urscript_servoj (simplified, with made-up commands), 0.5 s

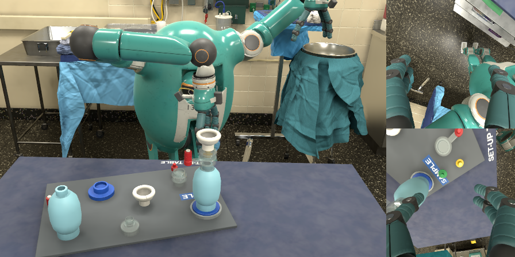R joints 112 65 -85 103 -73 82 104, 472 -158 166, 6 5 -100, -74 68 -1, 85, tips 0 -55 146, 12 47 147, -12 47 147. L joints 40 122 13 111 -42 111 -51, 256 357 360, 0 -1 -100, 0 -100 1, 126, tips 0 75 145, 12 -74 147, -12 -74 147. Torso joints 467. Base. Camera 1297 -594 647, -81 39 -44, 43 91 1
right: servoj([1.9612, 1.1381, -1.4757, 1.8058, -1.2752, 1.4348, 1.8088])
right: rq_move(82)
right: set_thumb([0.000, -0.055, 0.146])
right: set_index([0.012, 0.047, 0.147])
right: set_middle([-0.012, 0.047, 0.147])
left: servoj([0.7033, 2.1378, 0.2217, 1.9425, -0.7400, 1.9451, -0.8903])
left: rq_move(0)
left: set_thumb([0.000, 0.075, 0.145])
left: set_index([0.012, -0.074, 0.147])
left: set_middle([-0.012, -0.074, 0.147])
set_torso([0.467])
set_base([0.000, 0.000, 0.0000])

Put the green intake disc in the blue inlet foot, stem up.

right: servoj([1.8739, 1.0966, -1.6209, 1.8295, -1.4769, 1.2445, 2.5691])
right: rq_move(155)
right: set_thumb([0.000, -0.039, 0.146])
right: set_index([0.012, 0.025, 0.147])
right: set_middle([-0.012, 0.025, 0.147])
left: servoj([0.7022, 2.1376, 0.2211, 1.9431, -0.7405, 1.9447, -0.8905])
set_base([0.000, 0.000, -0.0001])
